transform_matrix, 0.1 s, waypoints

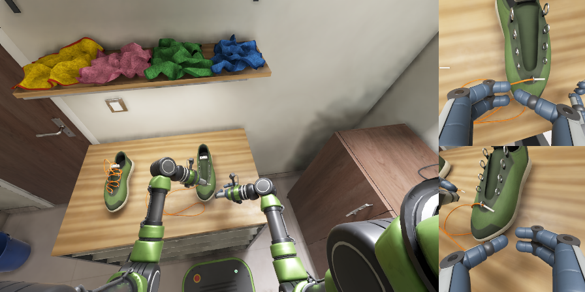R 456 -80 957, 51 40 -76, 37 -90 -22, 10, tips 0 -14 129, 12 13 131, -12 13 130. L 497 45 984, 23 -14 -96, -32 -94 6, 4, tips 0 11 130, 12 -10 131, -12 -10 130. Base. Camera 105 -12 1785, 59 -9 -80, -15 -99 0
right matrix: 0.777 0.369 0.511 0.456 0.168 -0.903 0.396 -0.080 0.607 -0.222 -0.763 0.957; gripper: 0.010; thumb: 0.000 -0.014 0.129; index: 0.012 0.013 0.131; middle: -0.012 0.013 0.130
left matrix: 0.919 -0.324 0.225 0.497 -0.299 -0.944 -0.139 0.045 0.258 0.060 -0.964 0.984; gripper: 0.004; thumb: 0.000 0.011 0.130; index: 0.012 -0.010 0.131; middle: -0.012 -0.010 0.130
base: 0.000 0.000 0.000

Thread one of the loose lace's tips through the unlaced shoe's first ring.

right matrix: 0.886 0.363 0.290 0.478 0.363 -0.930 0.055 -0.043 0.289 0.057 -0.956 0.973; thumb: 0.000 -0.014 0.130; middle: -0.012 0.013 0.131
left matrix: 0.919 -0.324 0.224 0.500 -0.295 -0.943 -0.152 0.090 0.260 0.073 -0.963 0.990; thumb: 0.000 0.012 0.130; index: 0.012 -0.011 0.130; middle: -0.012 -0.009 0.131
base: 0.001 0.000 0.000
